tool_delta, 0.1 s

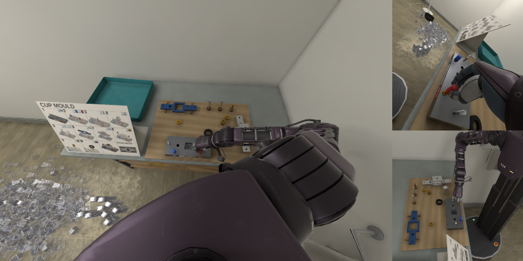R 22 632 220, -2 100 -2, -97 -1 24, 12, tips 12 26 104, 20 50 105, 6 50 105, -9 35 49, -18 34 44. Base. Head -28 62. Camera 722, 0 88 47, 100 0 0

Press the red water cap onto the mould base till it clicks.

R501500505500500500488t501507498i499495499m500498499r500500499l500500500 B500500500
